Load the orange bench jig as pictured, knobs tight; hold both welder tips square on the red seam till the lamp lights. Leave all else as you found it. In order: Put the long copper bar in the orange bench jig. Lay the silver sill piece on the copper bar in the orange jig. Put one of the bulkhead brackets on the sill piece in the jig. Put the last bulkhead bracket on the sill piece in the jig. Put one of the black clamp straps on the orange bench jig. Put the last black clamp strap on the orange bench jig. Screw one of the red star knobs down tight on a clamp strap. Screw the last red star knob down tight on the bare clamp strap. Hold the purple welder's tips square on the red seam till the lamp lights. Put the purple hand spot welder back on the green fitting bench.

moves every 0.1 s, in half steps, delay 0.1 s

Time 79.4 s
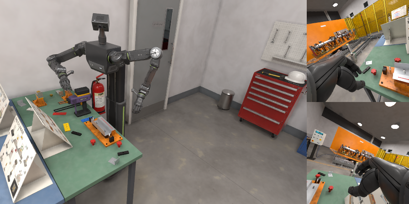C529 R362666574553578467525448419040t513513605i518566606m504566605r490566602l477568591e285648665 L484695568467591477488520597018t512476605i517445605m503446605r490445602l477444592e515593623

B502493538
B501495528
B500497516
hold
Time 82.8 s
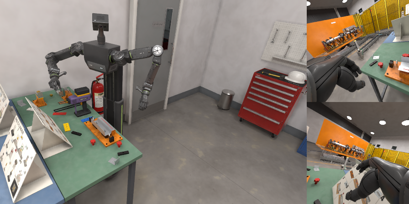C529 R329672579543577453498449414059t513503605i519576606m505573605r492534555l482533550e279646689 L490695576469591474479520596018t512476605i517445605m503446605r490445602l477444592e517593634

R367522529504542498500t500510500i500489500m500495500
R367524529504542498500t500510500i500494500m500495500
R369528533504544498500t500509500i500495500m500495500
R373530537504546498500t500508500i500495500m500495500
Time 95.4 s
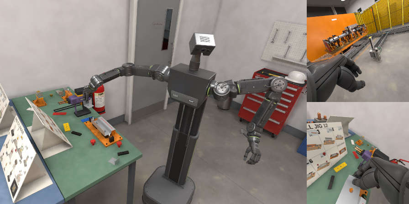C529 R395680556491597477427510568000t512534604i520543606m506545605r492536547l482535543e466629608 L661695450466591478489520597018t512476605i517445605m503446605r490445602l477444592e693593505

B503548497
B503544497
Rt504515494i499494497r499501499 B503540497
B502536497
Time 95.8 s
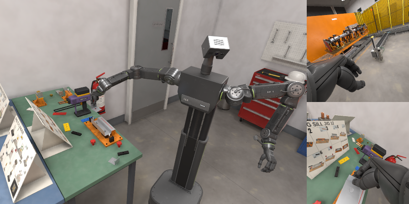C529 R412680546491597477428510568000t513534604i520543606m506545605r491536547l482535543e482629597 L677695437466591478490520597018t512476605i517445605m503446605r490445602l477444592e708593493

B502532498
B502528498
B501524498
B501520498
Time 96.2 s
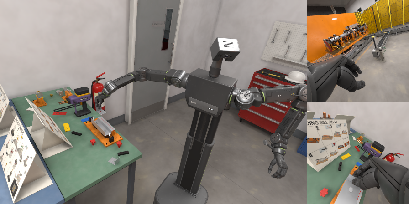C529 R420680541491597477428510569000t513534604i521543605m506545605r491536547l482535543e492629591 L685695431466591478491520598018t512476605i517445605m503446605r490445602l477444592e718593485

B501515499
B501510500
B500506500
hold
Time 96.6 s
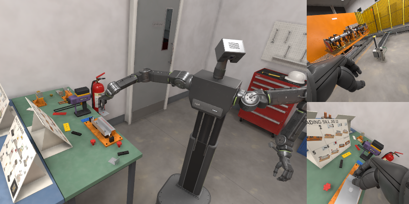C529 R424680538491597477428510569000t513534604i521543605m506545605r491536547l482535543e496629588 L689695428466591478491520598018t512476605i517445605m503446605r490445602l477444592e722593482

hold
hold
hold
hold
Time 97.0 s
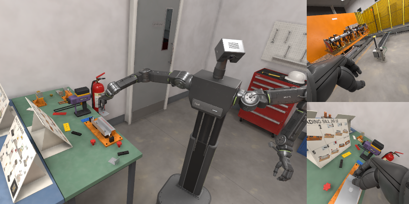C529 R424680539491597477428510569000t513534604i521543605m506545605r491536547l482535543e497629588 L688695428466591478491520598018t512476605i517445605m503446605r490445602l477444592e722593482

hold
R510510516500502500500e512516512
R519526536e523528525
R531544563498504498500e539532543
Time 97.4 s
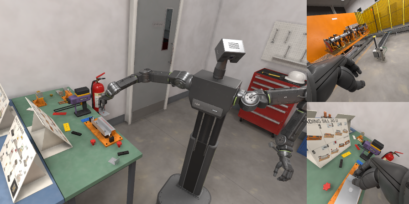C529 R425682541491597477429510569000t513534604i521543605m506545605r491536547l482535543e498631590 L688695428466591478491520598018t512476605i517445605m503446605r490445602l477444592e722593482

R538558581498506498500e551530553
R542568591498508498500e557530555
R538574589500510500500
R521588564500510500500
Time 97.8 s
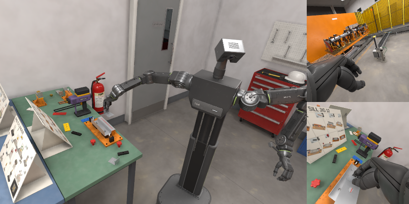C529 R432695557491597476432512573000t513534604i521543605m506545605r491536547l482535543e507637599 L688695428466591478491520598018t512476605i517445605m503446605r490445602l477444592e722593482

R497600532500512498500
R472606491498512496500
R455596469498512498500
R451582463500510500500
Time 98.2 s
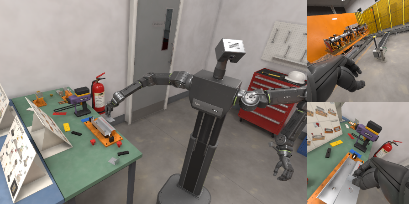C529 R428713556491597476438514577000t513534604i521543605m506545605r491536547l482535542e504640594 L688695428466591478491520598018t512476605i517445605m503446605r490445602l477444592e722593482

R461568469
R476556477
R490542486
R498524494
